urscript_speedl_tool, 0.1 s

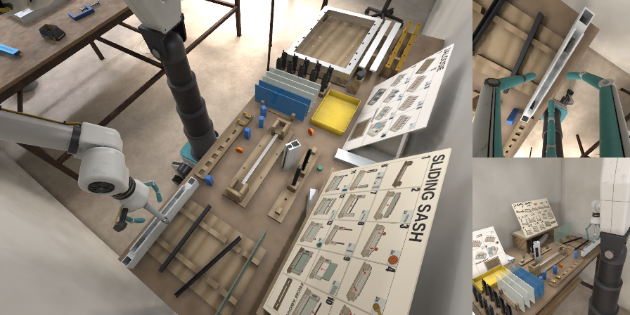R -303 688 210, 0 100 0, -83 0 56, 75, tips 0 -44 200, 38 22 200, -38 22 200. Base. Camera 1590, -6 86 51, 100 7 0

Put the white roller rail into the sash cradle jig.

speedl(in_tool([0.000, 0.010, 0.024, 0.00, 0.00, 0.00]), a=5)
rq_move(155)
set_thumb([0.000, 0.059, 0.000])
set_index([-0.057, -0.036, 0.002])
set_middle([0.057, -0.036, 0.002])
set_base([0.000, 0.000, 0.00])
